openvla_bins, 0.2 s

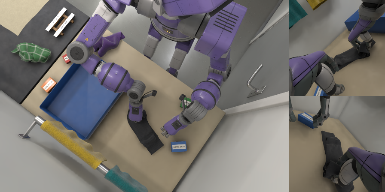R -29 91 1279, 1 6 100, -10 99 -5, 7, tips 16 33 124, 21 56 125, 4 56 125, -12 52 122. L 124 143 1210, 0 15 99, 78 -62 9, 40, tips 15 -19 124, 21 -75 125, 4 -75 125, -12 -75 122. Base. Camera 1302, 0 -15 -99

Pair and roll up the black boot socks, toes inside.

128 126 128 131 128 128 0 128 125 129 128 129 128 128 128 128 128 128 128 128 128 128 128 128 128 107 128 128 128 128 128 128 128 128 128 128 128 128 128 128 128
